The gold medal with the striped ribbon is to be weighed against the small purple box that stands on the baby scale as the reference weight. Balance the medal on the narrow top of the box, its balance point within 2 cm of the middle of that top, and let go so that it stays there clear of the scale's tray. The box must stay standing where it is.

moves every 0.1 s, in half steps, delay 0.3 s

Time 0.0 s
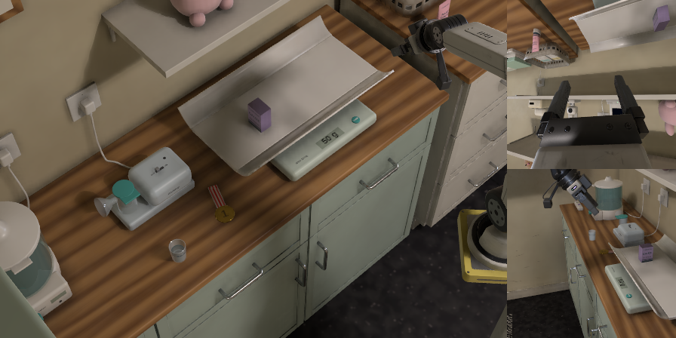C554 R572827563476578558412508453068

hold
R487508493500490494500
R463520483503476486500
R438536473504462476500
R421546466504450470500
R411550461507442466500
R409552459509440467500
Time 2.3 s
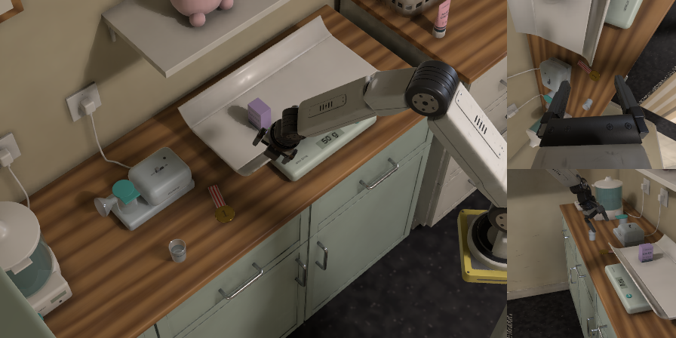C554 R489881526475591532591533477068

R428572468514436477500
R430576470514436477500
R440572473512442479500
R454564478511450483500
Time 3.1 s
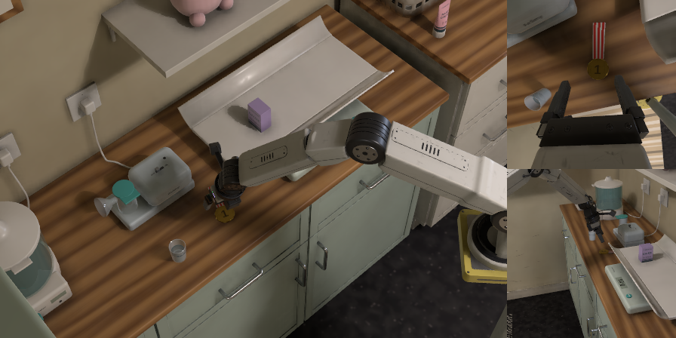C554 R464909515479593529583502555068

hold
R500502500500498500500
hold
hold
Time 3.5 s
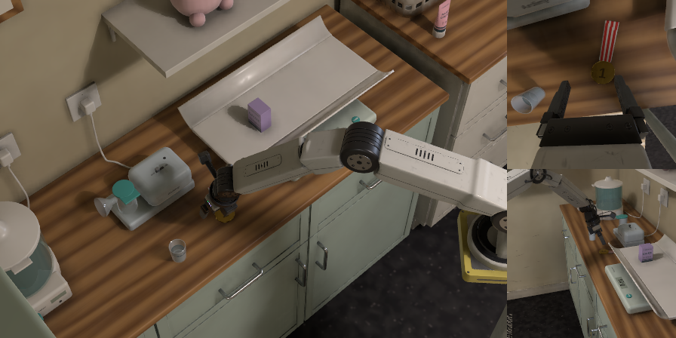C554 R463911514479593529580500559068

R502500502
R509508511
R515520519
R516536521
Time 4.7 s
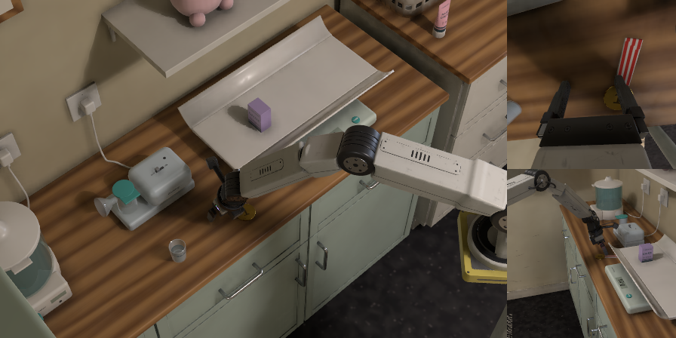C554 R466923519479593529580499560068

R512484499498514502500
R520478502500524502500
R530482502500532500500
R534488503500536500500
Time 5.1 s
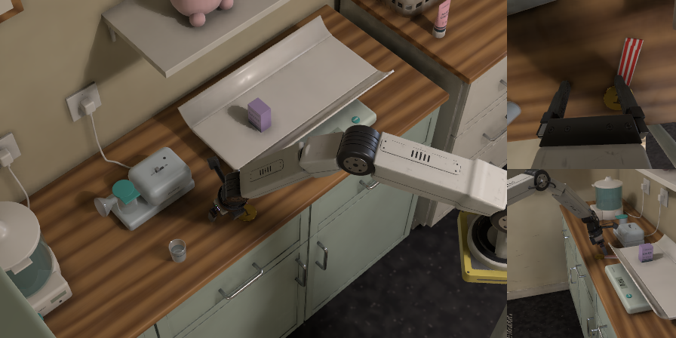C554 R468920519481593530584500554068

R534492503500536500500
R534496503500536500500
R532500503500534500500
R524502502500526500500
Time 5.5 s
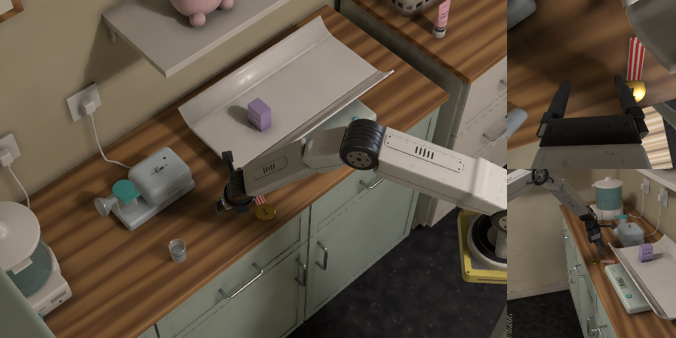C554 R475918520489593534595500530068

R514502501500516500500
R508500501500508500500
hold
hold
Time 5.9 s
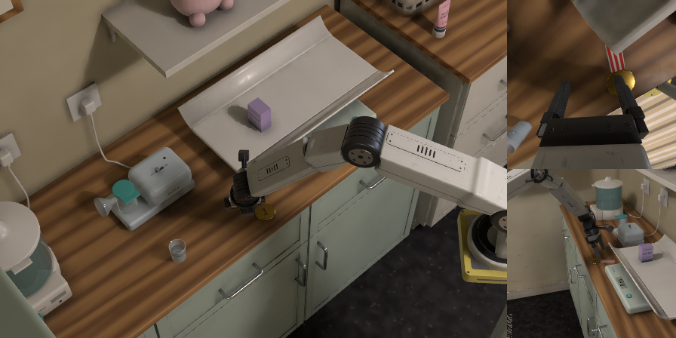C554 R480919520495593536599500514068

hold
R516502499500504500500
R532506499500506500500
R544508498500506500500
R548510498500506500500
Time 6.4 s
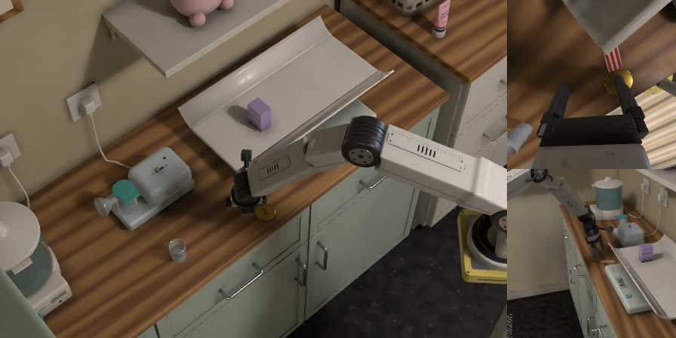C554 R481919520495593536599500512068

R540514499500506500500
R526518498
R514518499
R506514500
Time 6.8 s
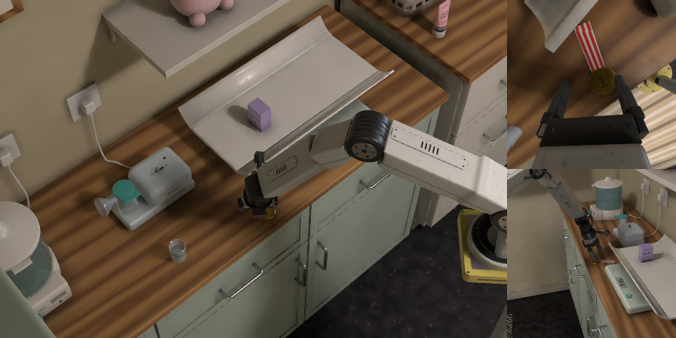C554 R491921520497593536600500507068

hold
hold
R500502500500500500460
R500500500500500500460
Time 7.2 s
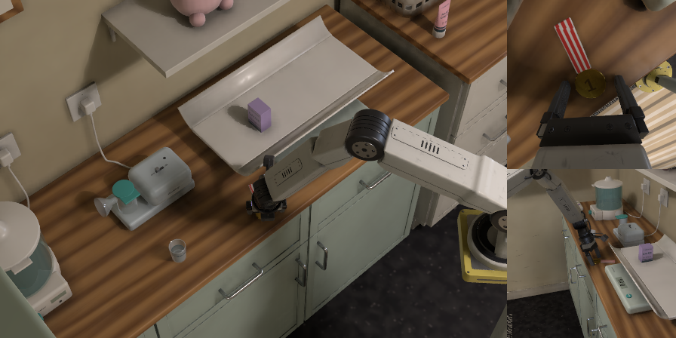C554 R492923520497593536600500507068

R498500500500500500460
R498500500500500500490
R500500500500500500490
R502498500500500500490
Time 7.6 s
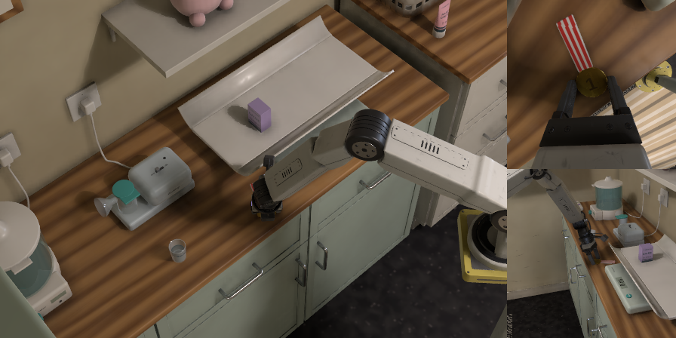C554 R492923520498593536600500507047

R506490495
R511476487
R518460475
R527448468
R531434466500498500500
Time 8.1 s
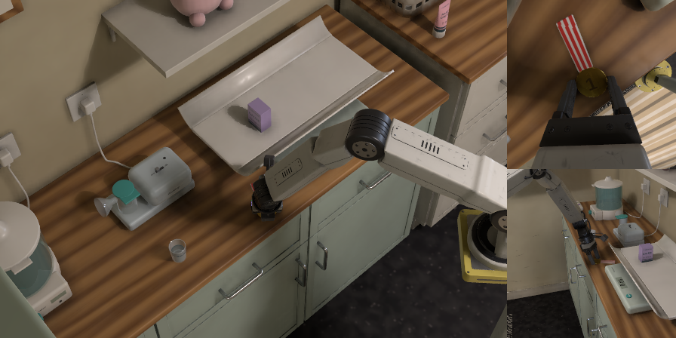C554 R494921518497593536600500507047

R533426469500494500500
R530420480500490500500
R525416494498488498500
R515418519498486498500
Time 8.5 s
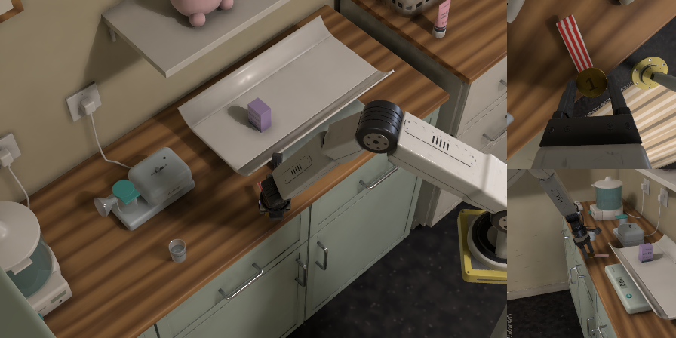C554 R500908511496593536600501509047

R505426543500486500500
R497442558502488500500
R493458562500490500500
R492474550500492500500
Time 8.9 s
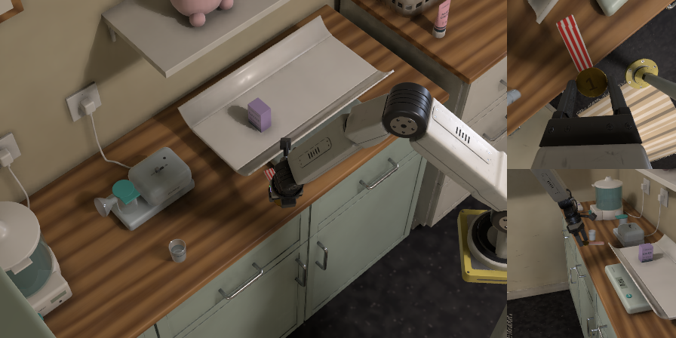C554 R503892513494594535598500518047

R493486534500494500500
R497492518
R499496508
R498498504
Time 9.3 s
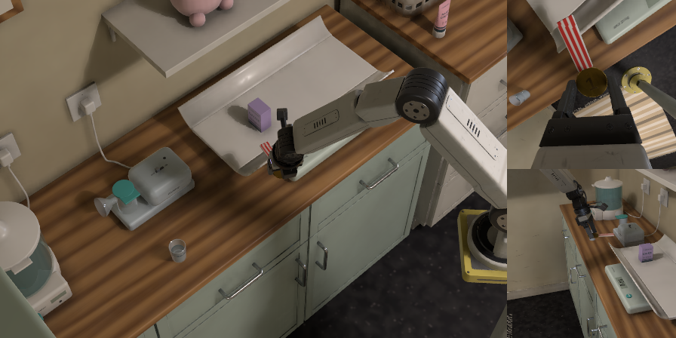C554 R502884524491593534597500525047

hold
hold
hold
R496500528502494500500
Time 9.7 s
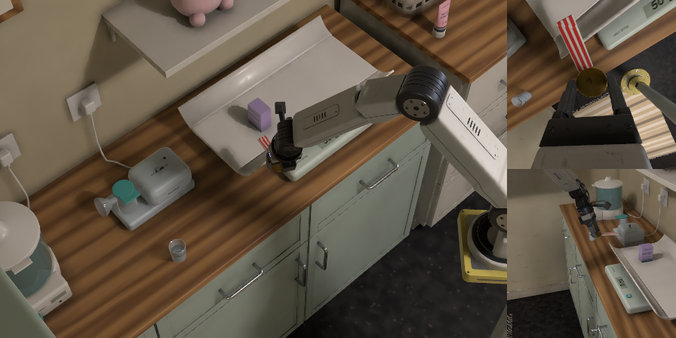C554 R502883526491594534597500525047

R491500557502490500500
R487502583500486500500
R482502599500484500500
R481502607500484500500
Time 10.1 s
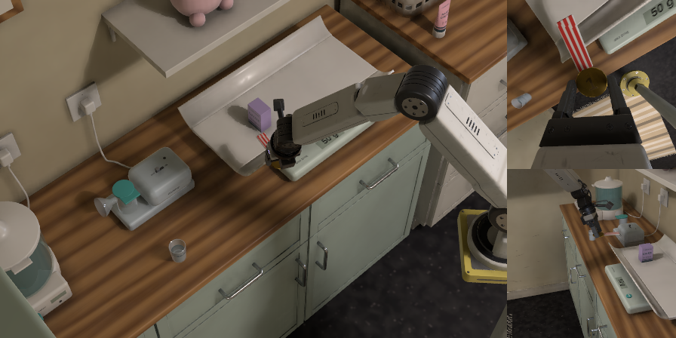C554 R501883532490593535596500529047

R483504609500484500500
R483508609500484500500
R484514603502486500500
R488520579
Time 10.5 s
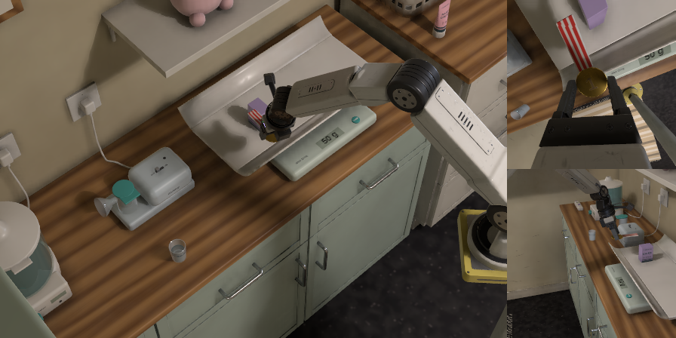C554 R496884557486594532591500541047

R492524552
R494526526
R497524512
R500518502
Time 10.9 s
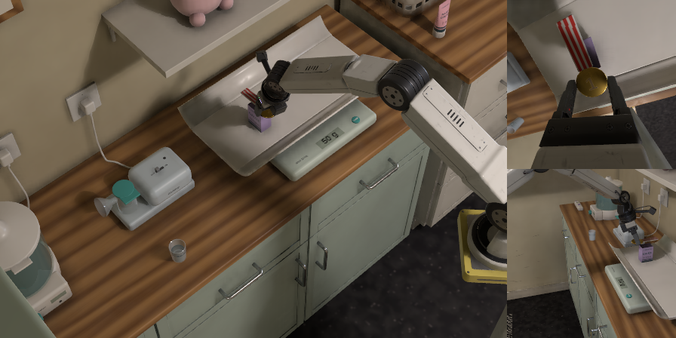C554 R494889572484593532589500545047

R500510500
hold
hold
R500502498498500500521
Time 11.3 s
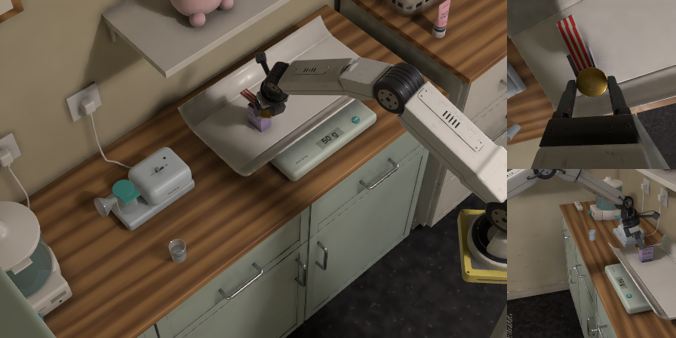C554 R494892573484593532589500545047

hold
R500500500
hold
hold
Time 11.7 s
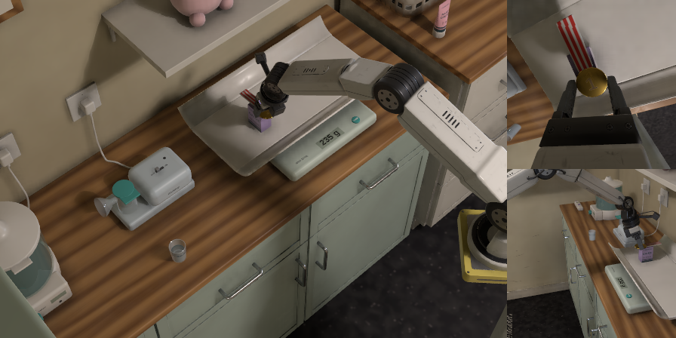C554 R494892573484594531589500545067

hold
R502490500
R504478498
R511462491
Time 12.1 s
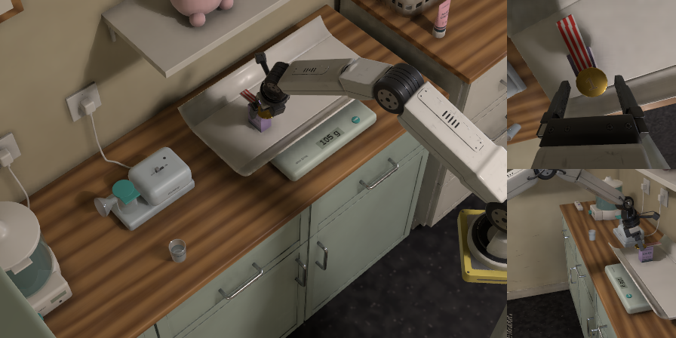C554 R494892573484594531589500545068

R518450481
R528450472
R537458467
R543468461
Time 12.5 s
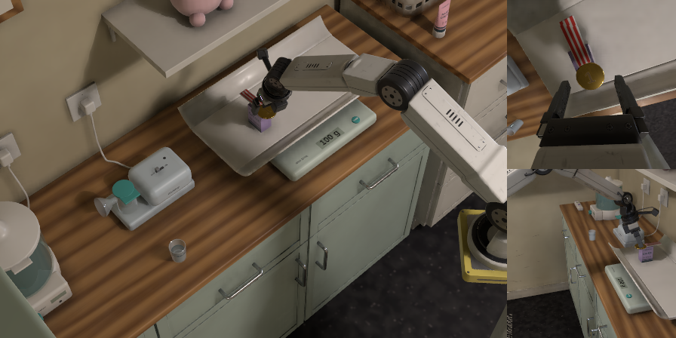C554 R497883570484593532589500545068

R543476461
R528486474500500500500
hold
hold
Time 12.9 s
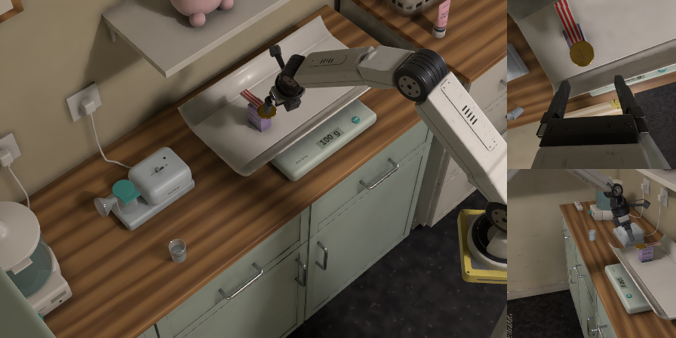C554 R505877563484593532589500546068

hold
hold
hold
hold
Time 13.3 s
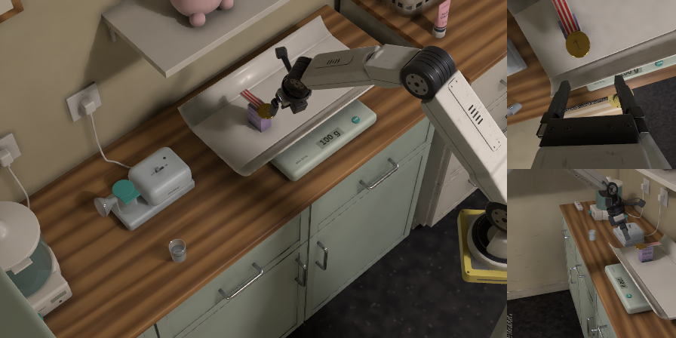C554 R506877562484593532589500546068

hold
hold
hold
hold
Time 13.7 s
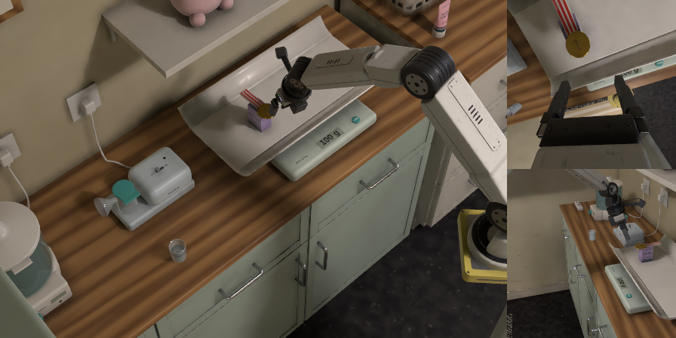C554 R506877562484593532589500546068

hold
hold
hold
hold
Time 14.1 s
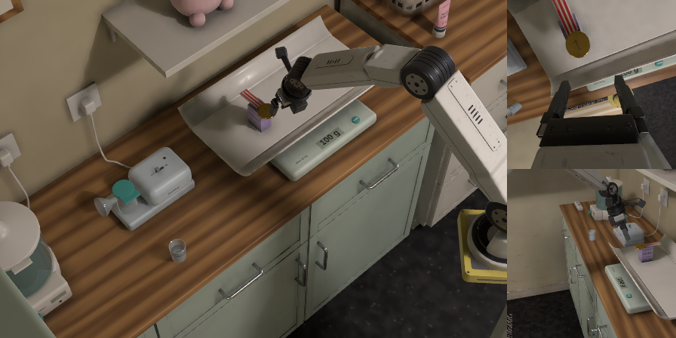C554 R506877562484593532589500546068

done
